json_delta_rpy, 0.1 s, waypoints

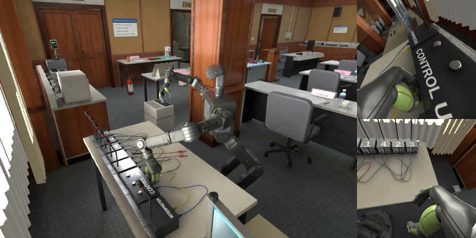R 384 -340 1078, -34 36 -87, 93 0 -37, 44, tips 15 17 124, 24 76 125, 7 77 125, -10 41 66, -21 39 60. L 494 433 841, 7 5 -100, 61 -79 0, 6, tips 14 -38 123, 24 -59 126, 5 -58 125, -10 -43 56, -22 -42 51. Base. Camera 410 1372 1642, -7 -91 -40, -100 8 0

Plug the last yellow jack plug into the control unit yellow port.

{"right": {"position": {"x": -1.1, "y": -0.8, "z": 0.1}, "rotation": {"roll": 0.0, "pitch": -0.1, "yaw": -0.2}, "grip": 0.47, "thumb": {"thumb_x": 0.0, "thumb_y": -0.6, "thumb_z": -0.4}, "middle": {"middle_x": -0.5, "middle_y": 0.5, "middle_z": -0.1}, "ring": {"ring_x": 0.0, "ring_y": 0.0, "ring_z": 0.1}, "little": {"little_x": 0.2, "little_y": 0.0, "little_z": 0.0}}, "left": {"position": {"x": -1.6, "y": -1.2, "z": 0.2}, "rotation": {"roll": 0.1, "pitch": -0.1, "yaw": -0.5}, "grip": 0.00, "thumb": {"thumb_x": 7.7, "thumb_y": -44.0, "thumb_z": -29.2}, "index": {"index_x": -6.0, "index_y": 28.0, "index_z": -14.0}, "middle": {"middle_x": -1.0, "middle_y": 25.0, "middle_z": -14.0}, "ring": {"ring_x": -0.1, "ring_y": -0.2, "ring_z": -0.2}, "little": {"little_x": 0.3, "little_y": 0.4, "little_z": 0.6}}, "base": {"forward": -0.2, "left": -0.1, "turn_left": 0.0}}
